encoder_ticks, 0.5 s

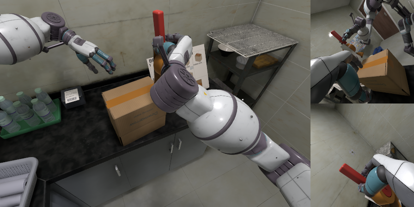R joints 62 23 -54 133 -20 -90 134, 667 38 481, 79 60 -16, 62 -78 10, 16, tips 20 39 153, 28 75 154, 5 76 154. L joints 102 55 -90 71 146 -82 -104, 737 314 306, 9 -37 -92, 34 88 -33, 90, tips 21 -3 153, 30 -113 155, 6 -113 154. Torso joints 526. Base. Head 6 46. Camera 161 8 702, 69 7 -72, 10 -100 0
2752,2311,1439,3556,1822,1021,3572,16,20,39,153,28,75,154,5,76,154,3203,2668,1024,2851,3712,1117,862,90,21,-3,153,30,-113,155,6,-113,154,526,0,0,2048,2112,2569

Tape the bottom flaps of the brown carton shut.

2693,2427,1514,3516,1910,1155,3622,1,24,71,140,29,51,144,6,70,152,3202,2668,1023,2850,3712,1117,861,89,21,-3,153,30,-113,155,6,-113,155,526,0,0,2048,2113,2569
